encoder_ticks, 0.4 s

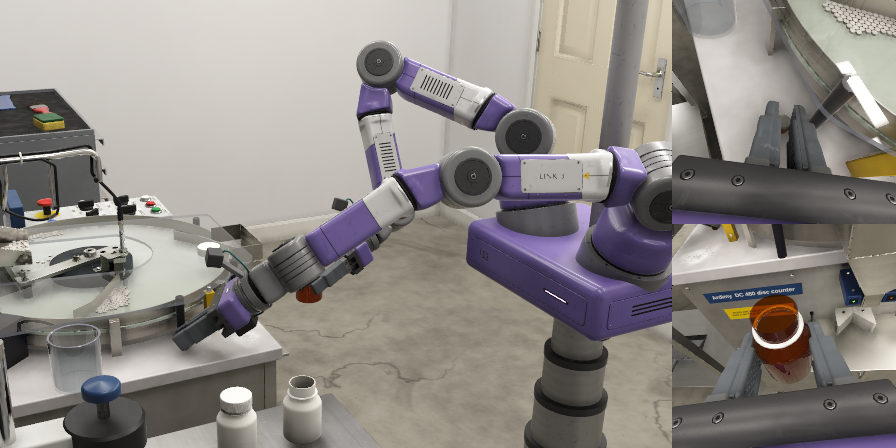R joints 43 50 14 136 -24 -62 144, 467 -239 909, 88 11 -46, 12 -99 0, 47. L joints -25 90 -39 41 88 18 105, 760 -81 927, 71 -38 -59, -47 -88 0, 13. Torso joints 284. Camera 1091 1114 1565, -42 -84 -34, -90 44 1
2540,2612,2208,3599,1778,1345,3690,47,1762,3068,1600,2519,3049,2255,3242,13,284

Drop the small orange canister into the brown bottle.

2541,2611,2209,3599,1777,1346,3690,38,1762,2954,1655,2678,3102,2330,3032,11,283
